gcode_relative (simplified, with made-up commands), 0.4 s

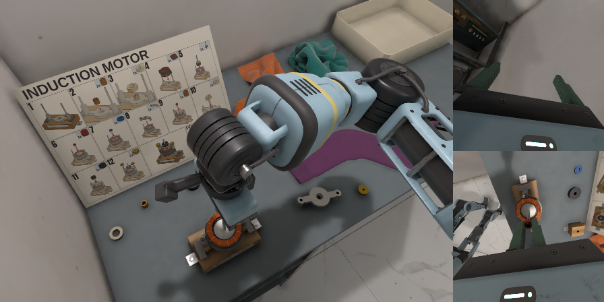R 433 -367 997, 0 1 -100, 62 -78 0, 15. L 172 197 652, 63 -16 -76, 18 98 -6, 110. Base. Camera 400 -170 1507, 8 -54 -84, -99 -15 0

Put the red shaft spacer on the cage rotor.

T1 G91 G1 X0.0 Y0.0 Z-7.5 A0.0 B0.0 C0.0 S6.6
